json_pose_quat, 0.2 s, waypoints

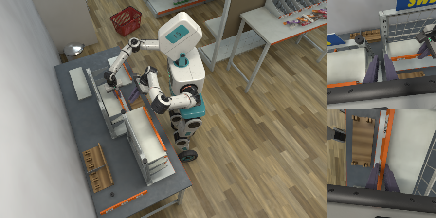R 536 -66 223, -8 -2 -100, 96 28 -9, 16. L 430 125 419, 59 17 -79, 27 -96 0, 18. Base. Camera 349 1055 1709, -8 -54 -84, -99 16 -1
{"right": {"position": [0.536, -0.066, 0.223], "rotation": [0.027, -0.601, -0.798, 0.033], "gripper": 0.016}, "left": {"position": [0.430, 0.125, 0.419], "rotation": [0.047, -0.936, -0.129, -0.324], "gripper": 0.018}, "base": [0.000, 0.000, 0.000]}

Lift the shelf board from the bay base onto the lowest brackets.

{"right": {"position": [0.541, -0.064, 0.215], "rotation": [0.021, -0.601, -0.798, 0.028], "gripper": 0.000}, "left": {"rotation": [0.049, -0.935, -0.133, -0.324]}}
